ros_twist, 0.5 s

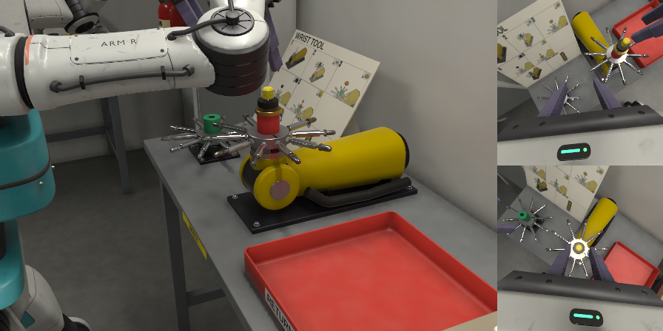R 538 -19 330, 37 17 -91, 41 -91 0, 46. L 511 188 324, 42 -22 -88, -46 -89 0, 66. Camera 117 -881 581, 37 82 -44, 91 -42 -3

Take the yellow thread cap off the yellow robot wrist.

right_twist: {linear: {x: 0.016, y: 0.012, z: -0.074}, angular: {x: 0.00, y: 0.00, z: 0.00}}
right_gripper: {position: 0.046}
left_twist: {linear: {x: 0.001, y: 0.000, z: 0.000}, angular: {x: 0.00, y: 0.00, z: 0.00}}
left_gripper: {position: 0.066}
